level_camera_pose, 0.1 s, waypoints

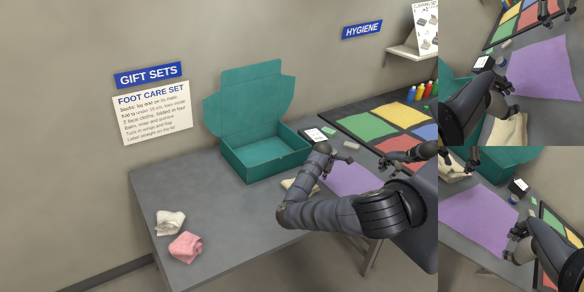R 717 926 1057, -7 100 2, -50 -6 87, 29, tips 15 25 124, 21 69 125, 4 69 125, -12 70 121, -28 71 109. L 445 918 1050, 2 100 1, -50 2 -86, 30, tips 14 -24 124, 21 -69 125, 4 -69 125, -13 -70 122, -28 -72 109. Base. Camera 1809, -2 58 81, 100 3 0
R679731514493600502450494587029t500500500i500500500m500500500r500500500l500500500 L611730513502600501450502414030t500500500i500500500m500500500r500500500l500500500 B500500500

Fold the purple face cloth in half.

R679732514493600502450495587029t500501500i500499500 L620730506504600502475503403030t500499500
